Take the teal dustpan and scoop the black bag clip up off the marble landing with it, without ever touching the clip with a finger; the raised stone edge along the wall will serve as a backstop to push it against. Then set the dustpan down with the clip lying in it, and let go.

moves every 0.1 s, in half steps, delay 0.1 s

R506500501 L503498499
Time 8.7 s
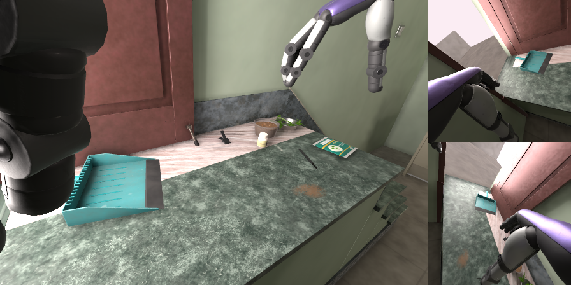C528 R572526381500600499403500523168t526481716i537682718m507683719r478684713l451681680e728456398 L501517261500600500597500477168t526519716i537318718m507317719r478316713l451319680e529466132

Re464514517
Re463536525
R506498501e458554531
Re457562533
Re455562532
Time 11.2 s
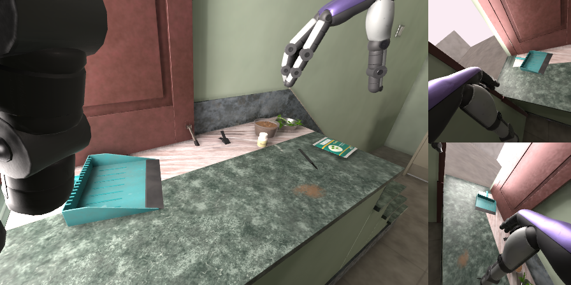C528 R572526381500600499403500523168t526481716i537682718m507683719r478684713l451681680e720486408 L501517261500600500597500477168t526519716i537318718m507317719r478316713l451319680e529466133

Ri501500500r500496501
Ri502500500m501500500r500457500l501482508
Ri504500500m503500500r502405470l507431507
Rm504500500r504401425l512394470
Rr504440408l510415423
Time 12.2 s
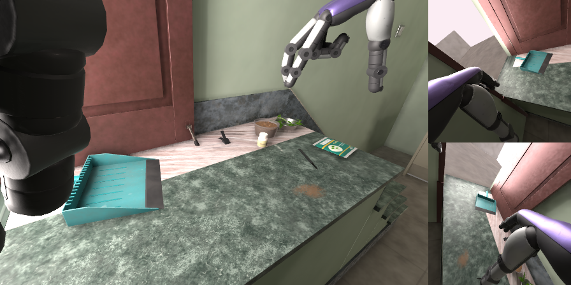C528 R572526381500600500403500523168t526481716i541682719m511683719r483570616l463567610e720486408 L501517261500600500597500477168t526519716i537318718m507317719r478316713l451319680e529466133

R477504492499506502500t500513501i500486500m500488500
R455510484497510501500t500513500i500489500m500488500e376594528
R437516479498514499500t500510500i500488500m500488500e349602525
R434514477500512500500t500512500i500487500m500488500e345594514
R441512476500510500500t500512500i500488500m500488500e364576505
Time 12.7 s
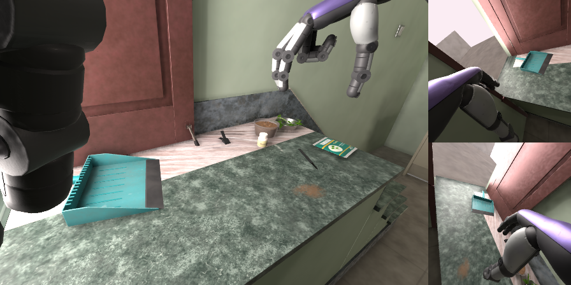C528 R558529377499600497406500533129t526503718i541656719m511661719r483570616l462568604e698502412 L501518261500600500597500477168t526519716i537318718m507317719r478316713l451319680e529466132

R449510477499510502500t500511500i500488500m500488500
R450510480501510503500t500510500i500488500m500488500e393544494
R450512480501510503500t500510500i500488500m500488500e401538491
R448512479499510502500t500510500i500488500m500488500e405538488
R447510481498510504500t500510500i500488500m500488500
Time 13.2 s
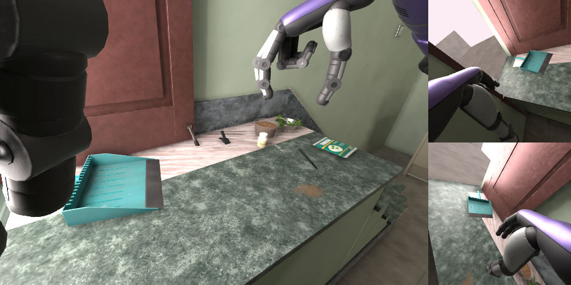C528 R545532372499600495409501543096t526519718i541638719m511643719r483570616l462568604e680510412 L501518261500600500597500477168t526519716i537318718m507317719r478316713l451319680e529466133

R450512480500510504500t500510500i500488500m500488500
R450512480501512503500t500510500i500488500m500488500
R448512479499512502500t500510500i500490500m500488500
R447512481500510504500t500510500i500495500m500489500
R449514482500510504500t500511500i500497500m500495500
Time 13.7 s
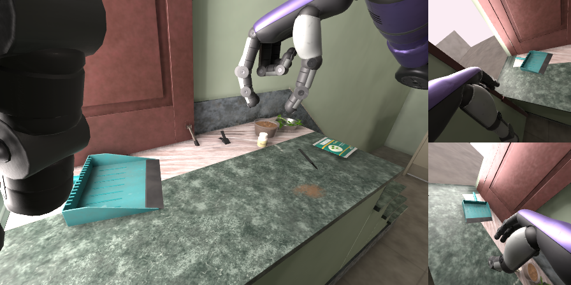C528 R530536368498600494415501553061t526535718i541620720m511623719r483570616l462568604e660516408 L501517261500600500597500477168t526519716i537318718m507317719r478316713l451319680e529466133

R452514481500510504500t500500499m500499500
R450514480500510504500t500508498i499494499m500495498r500501498l501501498
R450514480500510504500t500504500i500499500m500498500r500501500l501500500
R450514480498512504500t500503501i500501500r500500501
R449514482498512504500t500501501e435514469
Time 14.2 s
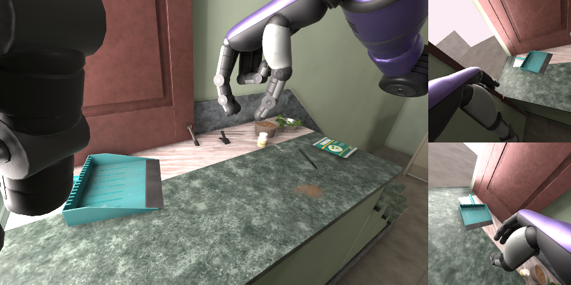C528 R515540363495600493421501561045t527545717i541616719m511617719r483571615l463568604e644521402 L501517261500600500597500477168t526519716i537318718m507317719r478316713l451319680e529466133

R452516481500510504500t500507499i500497499m500496499r500500498l500501498
R452514481500510504500t500502500i500501500m500501500r499500500l500501500
R451514482500512504500i500501500m500501500r500500501
R449514482500512504500r500500501l501500501 L503498499
R450516480500510504500
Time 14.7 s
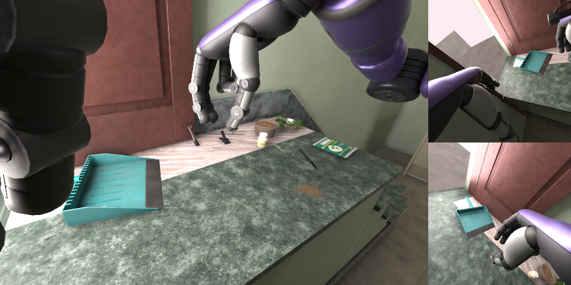C528 R500544358494599491428502570045t526547718i541617719m511618719r483570616l462569604e629523395 L501517261500600500597500477168t526519716i537318718m507317719r478316713l451319680e529466133

R452518481502510505500t500499500
R451518482501512507500
R451516482499512506500
R452516481500510504500e452508461
R452518481500510504500
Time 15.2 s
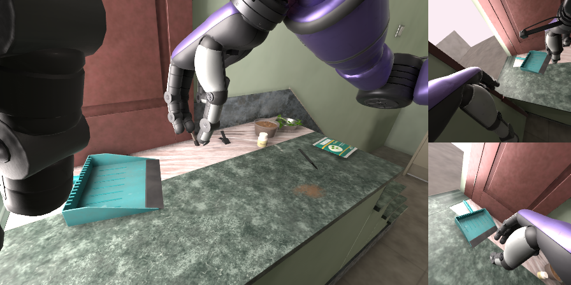C528 R484550352492599491437502577046t526546718i541618719m511618719r483571616l463569604e614525384 L501517261500600500597500477168t526519716i537318718m507317719r478316713l451319680e529466133

R452516481501512507500
R454518481499512506500
R451520482499510506500
R451520482500510504500
R452518481502510505500
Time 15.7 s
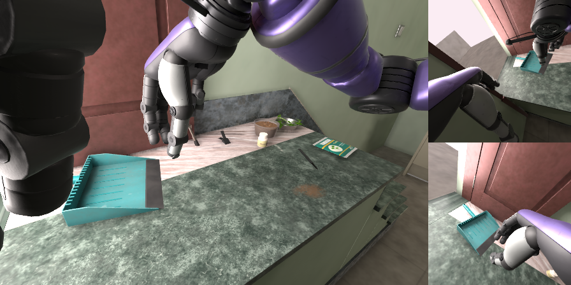C528 R471555348489599491444502583046t526546718i541618719m511618719r483571616l463569604e605527376 L501517261500600500597500477168t526519716i537318718m507317719r478316713l451319680e529466133

R452518481501512507500
R453518483501512507500e458502451
R453518483501510507500
R453518483501510507500
R454522481501512507500
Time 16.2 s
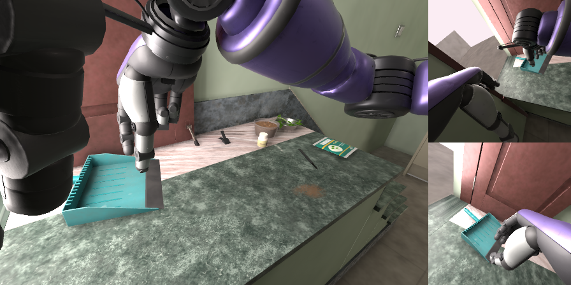C528 R457560343487599491453501588046t526546718i541618719m511618719r483571616l463569604e594526364 L501517261500600500597500477168t526519716i537318718m507317719r478316713l451319680e529466133

R452522481501512507500
R451520482501510507500
R449520482501512507500
R438530477501514507500
R429542473501516507500
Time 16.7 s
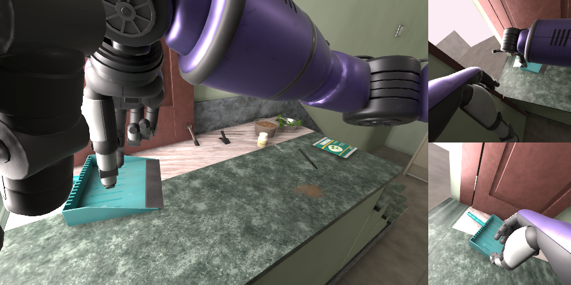C528 R442567338484598492463502593046t526546718i541618719m511618719r483571616l463569604e583525350 L502517261500600500597500477168t526519716i537318718m507317719r478316713l451319680e529466132

R441544476503514508500e453488404
R463536484504510511500
R486520496504506511500
R497512501
hold
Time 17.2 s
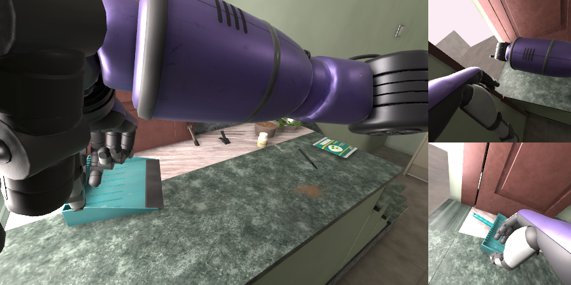C528 R430576334481598494472501596046t526546718i541618719m511618719r483571616l463569604e574522332 L502517261500600500597500477168t526519716i537318718m507317719r478316713l451319680e529466132

R502506501
hold
hold
hold
hold
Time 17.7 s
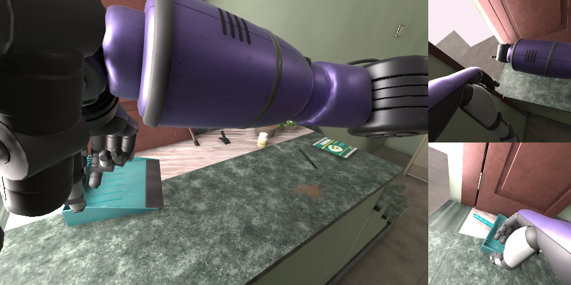C528 R430578334480598494472500596046t526546718i541618719m511618719r483571616l463569604e575524333 L501517261500600500597500477168t526519716i537318718m507317719r478316713l451319680e529466133

hold
hold
R505494498
hold
R505496498
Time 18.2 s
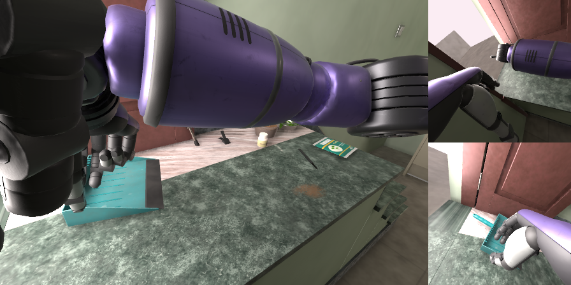C528 R430577334480598494472500596046t526546718i541618719m511618719r483571616l463569604e575524333 L501517261500600500597500477168t526519716i537318718m507317719r478316713l451319680e529466133

hold
hold
R503498499t500501500
R503506499t500509500i500492500m500491500
R501518498t500512500i500489500m500488500
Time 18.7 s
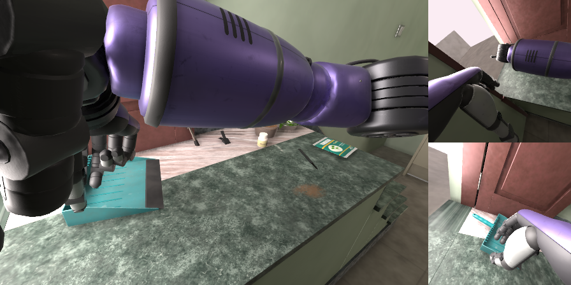C528 R430578334480598494472500596045t526546718i541617719m511618719r483571616l463569604e575524334 L501517261500600500597500477168t526519716i537318718m507317719r478316713l451319680e529466133

R500534500t500506500i500494500m500494500
R500546500500500500500t501508498i500497499m500497499r500500498l500500498
R504548502t500501500i500497500m500498500r500499500l500499500
R504542500t500507498i500496499m500496499r500500499l500500499
R504532500t501517495i499492498m500491497r500501496l501501496
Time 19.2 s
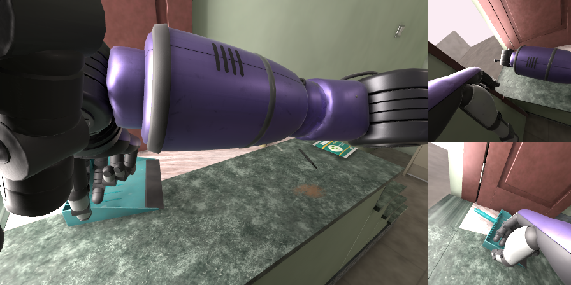C528 R429590334481598494472500596021t527559717i541606719m511606719r483570615l462568604e576530331 L501518261500600500597500477168t526519716i537318718m507317719r478316713l451319680e529466133

R503524497t499499501i500500501m500500501r500500501l501500501
R503516497t500500501i500500501m500499500r499500500l501500500
R504508500t499490503i501503501m500504502r500500503l500499503
Ri500501500
hold
